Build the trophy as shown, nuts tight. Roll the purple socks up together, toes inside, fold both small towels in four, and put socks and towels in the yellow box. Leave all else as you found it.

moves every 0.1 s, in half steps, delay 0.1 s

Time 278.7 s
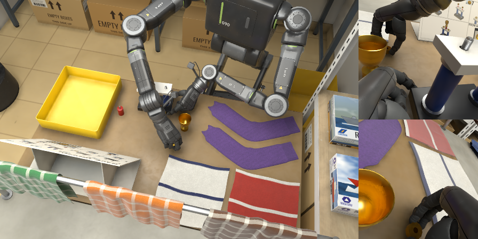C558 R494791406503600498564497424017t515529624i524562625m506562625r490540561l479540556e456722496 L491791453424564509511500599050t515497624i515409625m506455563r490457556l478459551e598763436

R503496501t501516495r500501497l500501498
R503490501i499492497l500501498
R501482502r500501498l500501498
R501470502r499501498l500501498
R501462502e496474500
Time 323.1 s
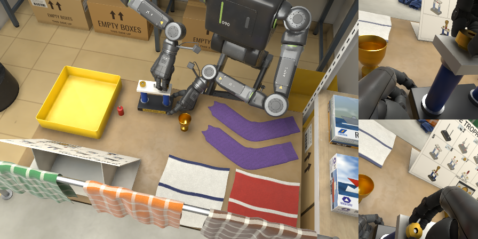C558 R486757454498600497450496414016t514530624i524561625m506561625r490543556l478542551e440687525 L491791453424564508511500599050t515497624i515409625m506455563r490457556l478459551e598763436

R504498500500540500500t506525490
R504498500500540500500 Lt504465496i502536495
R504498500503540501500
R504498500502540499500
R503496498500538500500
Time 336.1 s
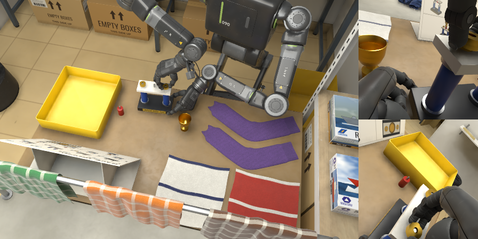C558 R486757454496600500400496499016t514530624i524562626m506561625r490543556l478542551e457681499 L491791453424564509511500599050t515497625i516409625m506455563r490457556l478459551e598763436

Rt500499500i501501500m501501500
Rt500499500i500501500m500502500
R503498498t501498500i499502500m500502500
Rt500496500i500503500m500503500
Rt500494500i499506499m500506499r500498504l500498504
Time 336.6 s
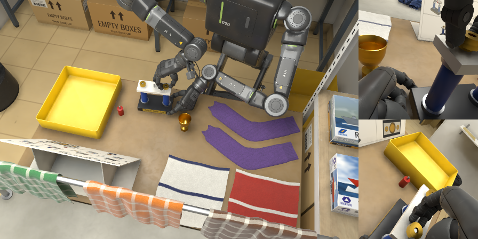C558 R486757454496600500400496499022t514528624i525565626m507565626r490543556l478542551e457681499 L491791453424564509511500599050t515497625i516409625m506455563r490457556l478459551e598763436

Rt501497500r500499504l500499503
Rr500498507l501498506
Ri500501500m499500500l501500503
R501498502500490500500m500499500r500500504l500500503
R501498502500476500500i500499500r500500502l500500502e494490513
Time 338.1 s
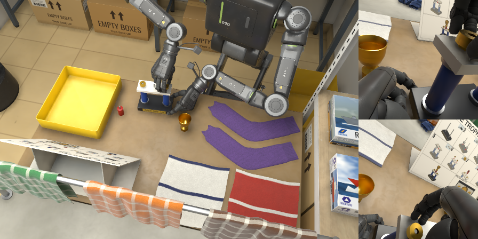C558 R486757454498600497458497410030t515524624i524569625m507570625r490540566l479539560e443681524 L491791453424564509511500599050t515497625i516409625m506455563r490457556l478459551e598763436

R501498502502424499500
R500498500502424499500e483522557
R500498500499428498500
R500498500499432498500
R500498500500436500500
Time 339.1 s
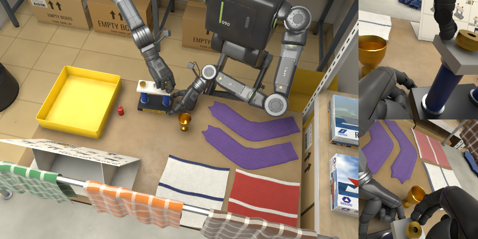C558 R486757454502600498569498427030t515524624i524569625m507570625r490540566l479539560e436693541 L491791453424564508511500599050t515497625i515409625m506455563r490457556l478459551e598763436

R504498500499422498500
R504498500500424500500
R502498499500426500500e512516439
R502498499500438500500
R503498501500452500500
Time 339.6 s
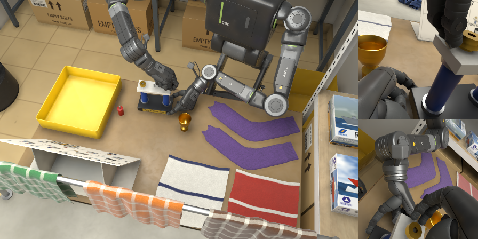C558 R486757454504600500599496484030t515524624i524569625m507570625r490540566l479539560e437700529 L491791453424564509511500599050t515497625i516409625m506455563r490457556l478459551e598763436

R503496501500472500500
hold
hold
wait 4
Rt500504500i500495500m500496500
hold
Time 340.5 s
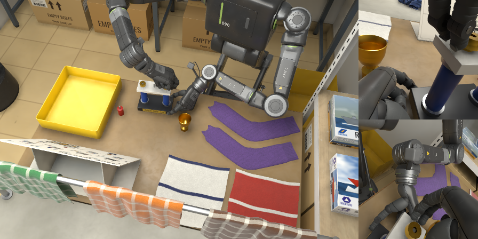C558 R486757454504600500600496501030t515524624i524569625m507570625r490540566l479539560e439701523 L491791453424564509511500599050t515497625i516409625m506455563r490457556l478459551e598764435

Ri500495500m500496500
Rt500503500i500495500m500496500
Rt500503500i499500500m500496500
Rt500499500m500496500
Rt500498500m500496500
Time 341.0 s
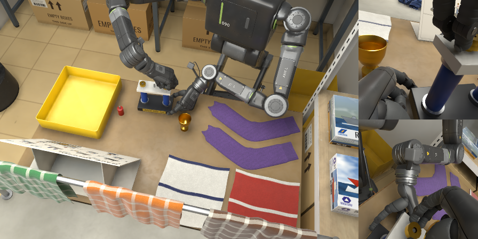C558 R486757454504600500600496501020t515528624i524564626m507563625r490540566l479539560e439701523 L491791453424564509511500599050t515497625i516409625m506455563r490457556l478459551e598764435

Rt500501500i500498500m499500500
Rt501511498i500494499m499496498r500500498l500501498
Rt502520494i499489497m499492496r500500497l500500497
Rt502522493i498488496m500490496r500500497l501500497
Rt502521493r500500497l501500497
Rt502522492i498487495m500491496r500500497
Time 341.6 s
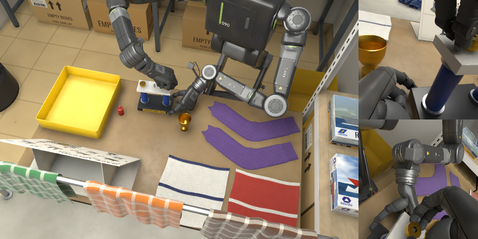C558 R486757454504600500600496501016t515530624i524563626m506560624r490540564l479539557e439701523 L491791453424564509511500599050t515497625i516409625m506455563r490457556l478459551e598764435

Rt502523492r500500497l500500498
Rr500500497l500500498
Ri498487496l500500498
Rt503524491i498486496m500490496r500501497l500501498
Rt503525491l500501498
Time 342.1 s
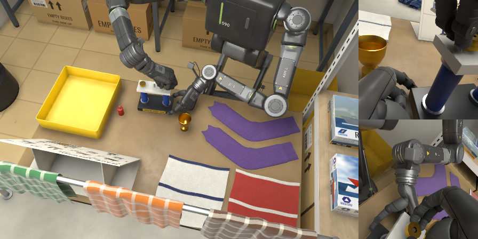C558 R486757454504600500600496501016t515530624i523563625m506560624r490540559l479539554e439701523 L491791453424564509511500599050t515497625i516409625m506455563r490457556l478459551e598764435

R502498503500508500500i498486495
R502498503500516500500t503528489i498484494m499488495r499501499l500501499
R502498503500526500500t504530488m499488494e494488522
R502498503501532502500t505531487m499487494r500501499l500501499
R503498501499536503500i497484494r500501499
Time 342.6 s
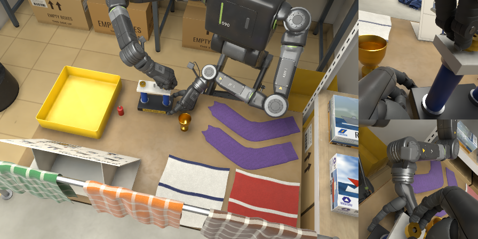C558 R486757454504600500600496491015t513531624i524562625m506560625r490541557l478541552e438701525 L491791453424564509511500599050t515497625i516409625m506455563r490457556l478459551e598764435

R503498501498538501500t507530487 Lt504465496i502536495
R503498501500540500500
R504498502500538500500
R504498502500530500500
R504498502500522500500
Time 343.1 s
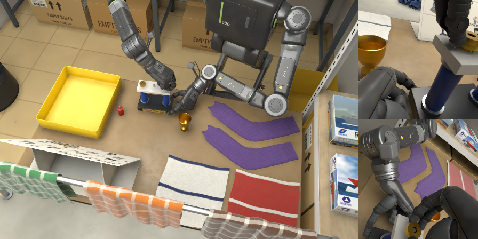C558 R486757454503600499592497460015t513531624i524562625m506560625r490542556l478542551e436699533 L491791453424564509511500599050t515498625i515409625m506455563r490457556l478459551e598763436

R505498501500512500500
hold
Rt508531487r500501500
hold
hold
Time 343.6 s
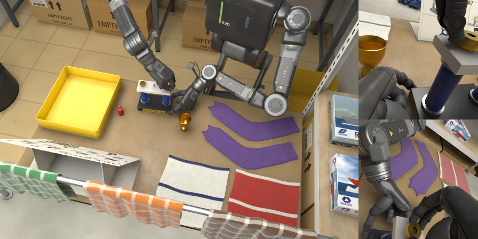C558 R486757454503600499587497450015t513531624i524562625m506560625r490542556l478542551e436698535 L491791453424564509512500599050t515498625i515409625m506455563r490457556l478459551e598763436

R504498502500508500500
R504498502500516500500
R505498501500524500500e500486516 Le498502501
R505498501500532500500
R505498501500536500500
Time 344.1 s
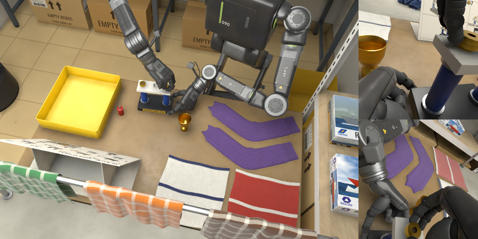C558 R486757454503600498582497442015t514530624i524562625m506560625r490543556l478541551e436697537 L491791453424564508511501599050t515498625i515409625m506455563r490457556l478459551e598763436

R505498501501538502500
R505498501501538502500
R505498501500538500500 Lt503464496
R505498501498532501500t508531487e503476510
R505498501498522501500
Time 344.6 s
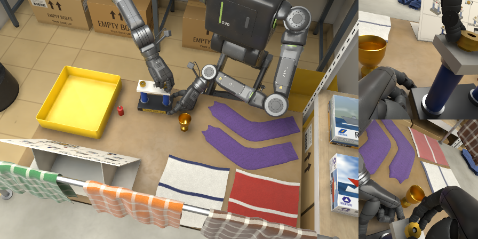C558 R486757454502600498559497420015t514530624i524562625m506560625r490543556l478541551e436693541 L491791453424564509512500599050t515498625i515409625m506455563r490457556l478459551e598763436

R505498501500512500500
hold
hold
hold
R505498501501506502500
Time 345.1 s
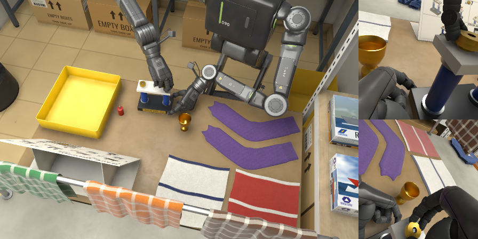C558 R486757454502600497550497414015t515530624i524562625m506559625r490543556l478541551e436690542 L491791453424564509511500599050t515498625i515409625m506455563r490457556l478459551e598763435

R505498501501516502500
R507498500500526500500
R507498500500532500500
R507498500500536500500
R507498500500538500500
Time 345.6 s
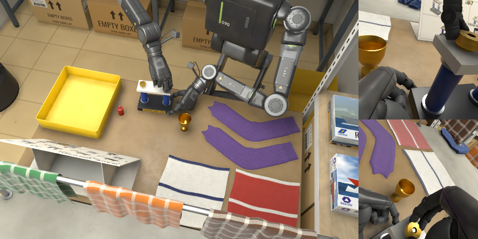C558 R486757454501600497536497407015t515530624i524562625m506559625r490543556l478541551e437689542 L491791453424564508511500599050t515498625i515409625m506455563r490457556l478459551e598763436

R507498500498538501500 Lt502464496
R507498500499536503500t508532486i497483493m499488494e504492484
R507498500501532502500
R507498500500524500500
hold
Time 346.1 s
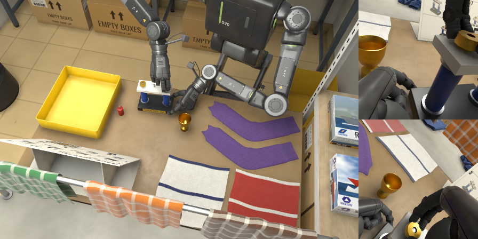C558 R486757454500600497506497400015t515530624i524562625m506559624r490543556l478541551e437688540 L491790453424564509511500599050t515498625i514409625m506455563r490457556l478459551e598763435

R506498499500504500500
hold
hold
R506498499500506500500
R506498499500514500500
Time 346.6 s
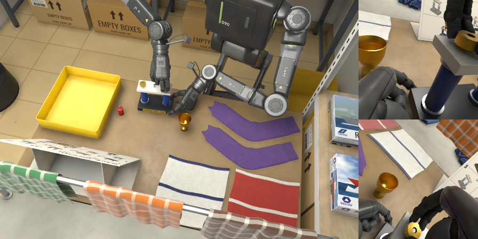C558 R486757454500600497500497400015t515530624i524562625m506559624r490543556l478541551e437688539 L491790453424564509511500599050t515498625i514409625m506455563r490457556l478459551e598763436

R507498500498526501500
R506498499498534501500m500489495
R506498499501536502500
R508498498501538502500
R508498498500538500500
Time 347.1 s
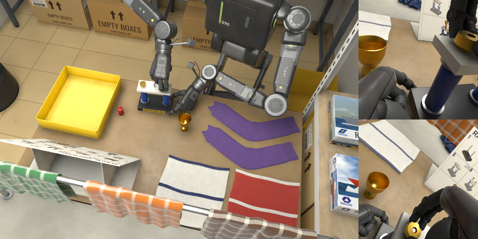C558 R486757454499600497479497402015t515530624i524562625m507559625r490543556l478541551e438688535 L491790453424564509511500599050t515498625i514409625m506455563r490457556l478459551e598763435

R508498498498536501500e511490461
R506498499500530500500
R508498498501522502500
R507498496500512500500
hold
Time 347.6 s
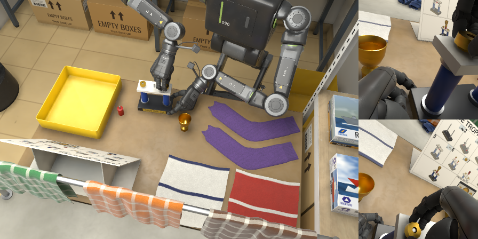C558 R486757455499600497452497412015t515530624i524562625m507560625r490543556l478541551e440686526 L491790453424564509511500599050t515498625i514409625m506455563r490457556l478459551e598763436

hold
R505498497501508502500
R505498497501516502500
R507498496500526500500
R507498496498532501500t509532486
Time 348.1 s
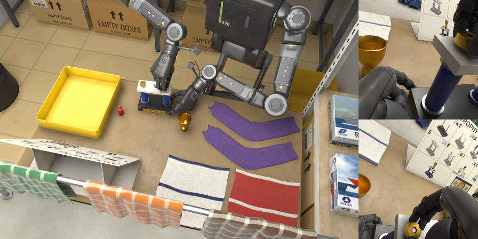C558 R486757455498600498446497416015t515530624i524562625m507560625r490543556l478541551e441686524 L491790453424564509511500599050t514498625i514409625m506455563r490457556l478459551e598763435

R507498496498536501500e522494454
R507498496500538500500e521488457
R507498496500538500500
R507498496500536500500
R507498496501530502500
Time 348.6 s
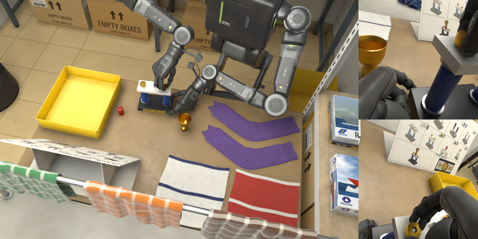C558 R486757455498600498423497436015t516531624i524562625m507560625r490543556l478541551e445685515 L491790453424564509511500599050t515498625i514409625m506455563r490457556l478459551e598763435

R507498496501522502500
R507498496500512500500 Lt501465496
hold
hold
R504498495500508500500
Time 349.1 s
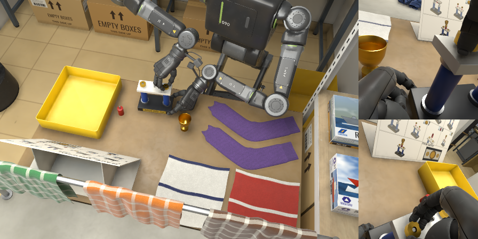C558 R486757455497600499414497449015t516531624i524563625m507560625r490543556l478541551e448685510 L491790453424564509511500599050t514498624i514409625m506455563r490457556l478459551e598763435

R506498494500516500500
R506498494500526500500
R506498494498532501500
R507498496499536503500
R504498495500538500500e524496470
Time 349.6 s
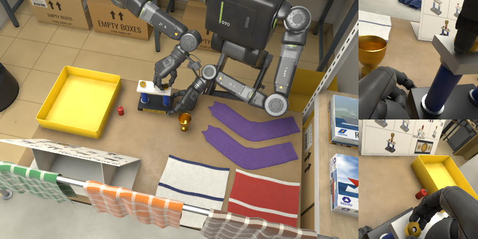C558 R486757455497600499407497464015t516531624i524563625m507560625r490543556l478541551e450685506 L491790453424564509511500599050t514498624i514409625m506455563r490457556l478459551e598763435

R504498495500538500500e525490471
R504498495500538500500e530476473
R504498495500532500500
R504498495500522500500e524484481
R504498495500512500500
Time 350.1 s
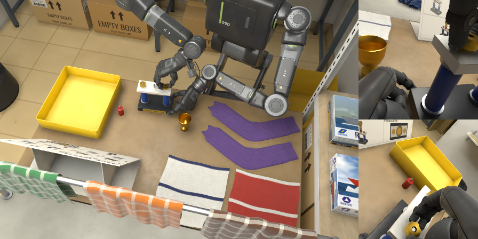C558 R486757455497600500400497494015t517531624i524563625m507560625r490543556l478541551e455683500 L491790453424564509511500599050t515498625i514409625m506455563r490457556l478459551e598763435

hold
hold
Rt505524491i497486495m499491496
Rt502508498i499495499m500497499
Rt500499500i500501500m500501500
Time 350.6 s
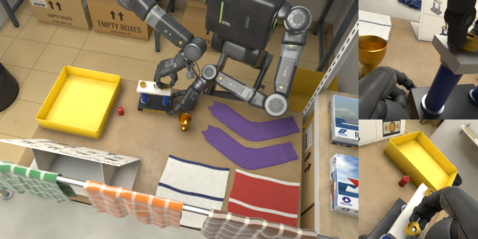C558 R486757455497600500400497499015t517531624i524563625m507560625r490543556l478541551e457681499 L491790453424564509511500599050t515498624i514409625m506455563r490457556l478459551e598763435

Rt500499500m500501500
Rt501499500i500502500m500501500
Rt501498500i500502500m500501500
Rt501495500i500505500m500506500r500499501l500499501
Rt499495500i500503500m500507499r500500503l501497503
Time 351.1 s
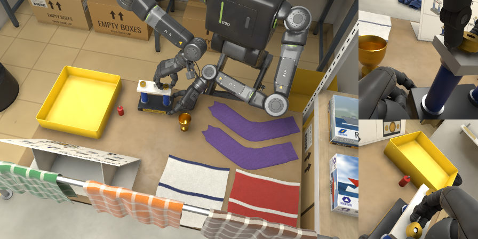C558 R486757454497600500400497499022t517528624i524566626m507564625r490543556l478541551e457681499 L491790453424564509511500599050t514498624i514409625m506455563r490457556l478459551e598763436

Rt499497500m500507499r500499504l501498505
R501498502t498499500m500503500
R501498502500498500500t499500500m500500501r500497504
R499498503500486500500r500498504l500500502
R499496503500470500500
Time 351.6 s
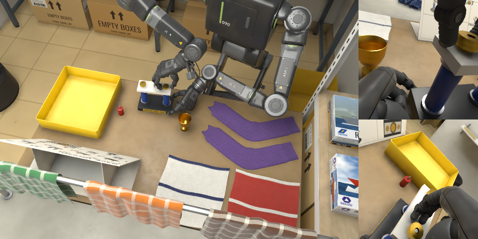C558 R487757454497600500400497499031t515524624i524569626m507571625r490541561l479539556e457681499 L491790453424564509511500599050t514498624i514409625m506455563r490457556l478459551e598763436

R500496504500450500500m500499500r500500502l500500502
R502496503500434500500r500500502e473488544
R502498503500426500500l500500502
R501498502498424501500
R501498502500424500500e459502571
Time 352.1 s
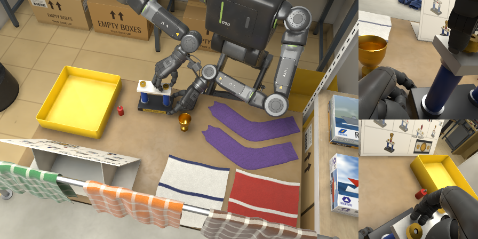C558 R486757454497600499410497456031t515524624i524569626m507570626r490540565l478539558e451680507 L491790453424564509511500599050t514498624i514409625m506455563r490457556l478459551e598763436

R501496502500424500500
R501498502500424500500
R499498503499424498500e465512586
R499498503499426498500
R501496502499426498500
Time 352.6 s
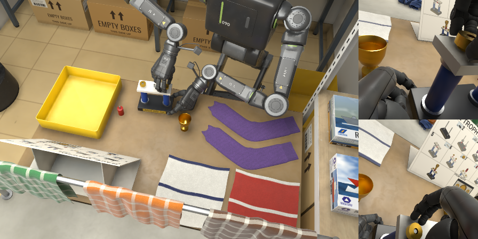C558 R486757454498600498456497410031t515524624i524569626m507570626r490540566l478539559e442682526 L491790453424564509511500599050t514498624i514409625m506455563r490457556l478459551e598763436

R501498502500424500500
R500498500500426500500e486522550
R500500500499428498500
R500498500501432497500
R499496498500434500500e494516510
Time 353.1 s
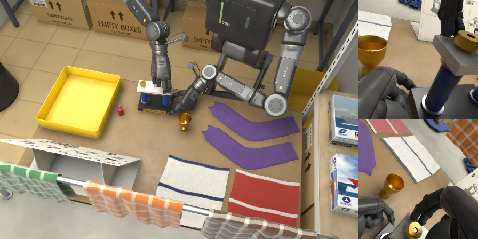C558 R486757455500600497518497402031t515524624i524569626m507570626r490540566l478539559e438686540 L491790453424564508511500599050t514498624i514409625m506455563r490457556l478459551e598763436

R501496497500436500500e489542502
R502500499500436500500e486560497
R503500501500430500500
R503498501499424498500
R504496500499422498500
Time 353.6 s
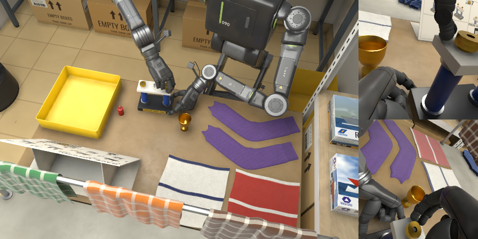C558 R486757454502600498568498427031t515524624i524569626m507570626r490540566l478539559e436695540 L491790453424564508511500599050t514498624i514409625m506455563r490457556l478459551e598763436

R504498500499422498500e508520447
R502498499500424500500
R502498499500430500500
R503500501500444500500
R503498501500460500500
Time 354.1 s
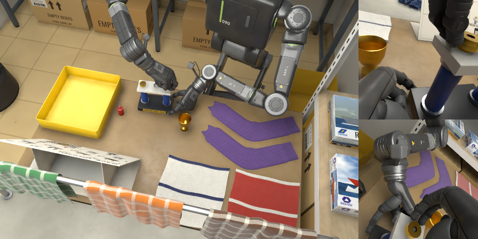C558 R486757454504600500598496483031t515524624i524569626m507570626r490540566l478539559e437700528 L491790453424564509511500599050t514498624i514409625m506455563r490457556l478459551e598762436

hold
R503498501
hold
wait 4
Rt500504500i499494500m500494500
hold
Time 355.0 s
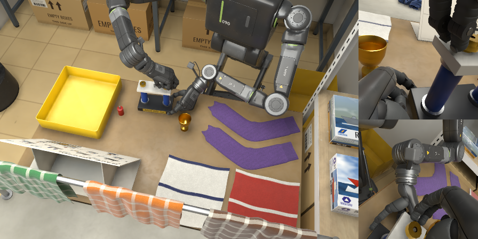C558 R486757454504600501600496500031t515524624i524569626m507570626r490540566l478539559e439701523 L491790453424564509511500599050t514498624i514409625m506455563r490457556l478459551e598762436

Rt500504501i500494500m500494500
Rt500504500i500499499m500494499
Rt500504500i500499499m500494499
R501500502t499505500m500499500
Rt500511497i499492499m499495498r500501499l501500499
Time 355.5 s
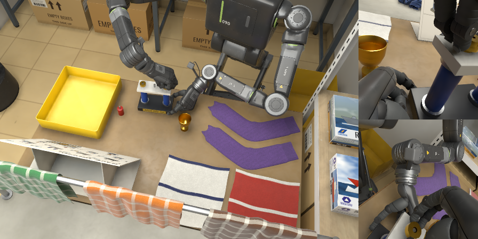C558 R486757454504600501600496500020t516529625i524565625m507562626r490540566l478539559e439701523 L491790453424564509511500599050t514498624i514409625m506455563r490457556l478459551e598762436

R501498502500498500500t502523492i498487497m499489495r500500497l501500497
Rt504531486i497482494m499483492
Rt503527489i498484494m499486493r500500497l501500497
Rt502520493i498487496m499489495r500500497l501501498
Rr500500497l501501498
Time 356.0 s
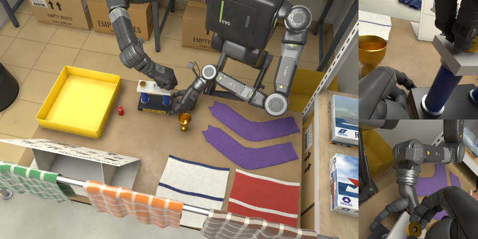C558 R486757454504600501600496501016t515531624i524564626m506561625r490540562l479539556e439702523 L491790453424564509511500599050t514498624i514409625m506455563r490457556l478459551e598762436

Rm500490496r500500497l500500498
Rt503521492r500500497l500500498
hold
R503498501498502501500r499501498l500501498
R503498501498508501500
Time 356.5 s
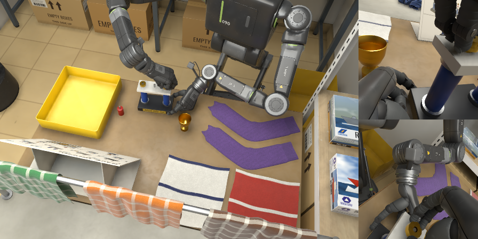C558 R486757454504600501600496501016t515531624i524564626m505561625r491540558l479540553e439702523 L491790453424564509511500599050t514498624i514409625m506455563r490457556l478459551e598762436

R501498502500516500500
R501498502500526500500r500501499l500501499
R501498502500532500500
R501498502501536502500
R503498501501538502500t503522492i498486495m500490495r500502499
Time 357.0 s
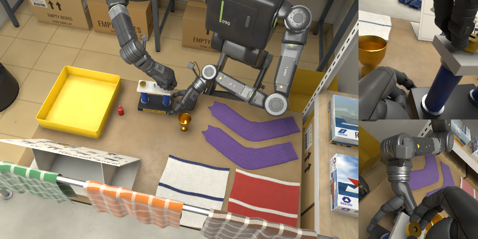C558 R486757454504600500598496482016t515531624i524564626m505561625r490541556l478541551e437702527 L491790453424564509511500599050t514498624i514409625m506455563r490457556l478459551e598762436

R504498502498538501500t503523491i498485495m500489495e493486532
R504498502498536501500t503525490i498485494
R503498501500530500500m500489495
R503498501500522500500t505527489m500488494
R503496501500512500500
